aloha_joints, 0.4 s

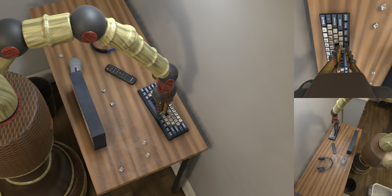R joints -3 41 31 71 0 36 71, 686 37 69, -1 0 -100, -92 -39 1, 15. Torso joints 283. Base. Camera 456 -691 1401, 11 51 -85, 99 -13 5
[-0.055, 0.723, 0.546, 1.237, -0.004, 0.637, 1.234, 0.11, 0.283, 0.000, 0.000, 0.000]

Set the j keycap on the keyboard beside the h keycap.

[-0.073, 0.777, 0.519, 1.174, 0.007, 0.664, 1.257, 0.11, 0.283, 0.000, 0.000, 0.000]
